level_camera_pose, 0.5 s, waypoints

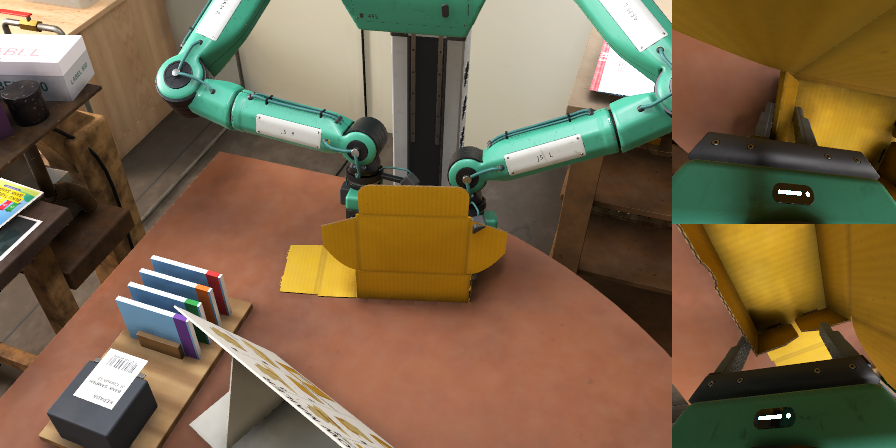R -6 940 1003, -4 99 -16, -25 -16 -95, 101. L 178 981 937, -3 96 -29, -99 0 12, 28. Base. Camera 1011, -5 67 74, 100 7 0
R498735501496599484475484405101 L545745484497596471401500512028 B500500500

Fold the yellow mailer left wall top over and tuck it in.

R498738502497599489475489404097 L547746484495590456401500512014
